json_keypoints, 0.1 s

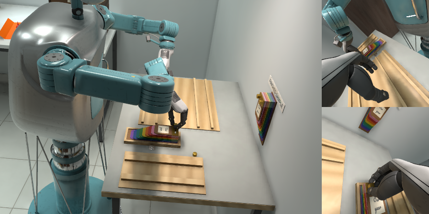R 448 -84 62, 0 1 -100, 78 -62 -1, 6, tips 15 34 124, 24 57 125, 6 54 124. L 375 166 98, 0 0 -100, -1 100 0, 65, tips 15 -7 124, 21 -86 125, 4 -86 125. Base. Camera 390 -1080 808, 0 83 -56, 100 5 7
{"right": {"points": [448.6, -84.9, 182.0, 437.8, -75.8, 62.1, 458.4, -92.3, 61.9], "thumb": [15.0, 34.1, 124.0], "index": [24.2, 57.0, 125.1], "middle": [6.3, 53.9, 124.5]}, "left": {"points": [374.9, 165.4, 217.9, 374.7, 208.0, 98.0, 375.3, 123.1, 97.9], "thumb": [14.8, -6.5, 124.4], "index": [21.1, -86.4, 125.1], "middle": [3.9, -86.4, 125.3]}, "base": [0.0, 0.0, 0.000]}

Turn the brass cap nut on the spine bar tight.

{"right": {"points": [449.7, -84.3, 182.3, 444.3, -76.1, 62.3, 455.1, -92.9, 62.3], "thumb": [17.0, 44.1, 121.0], "index": [22.7, 52.0, 123.1], "middle": [6.3, 50.9, 123.0]}, "left": {"points": [375.3, 165.8, 217.9, 375.0, 208.3, 97.9, 375.6, 123.3, 97.9], "thumb": [14.9, -6.2, 124.5], "index": [21.0, -86.6, 125.1], "middle": [4.0, -86.4, 125.3]}}
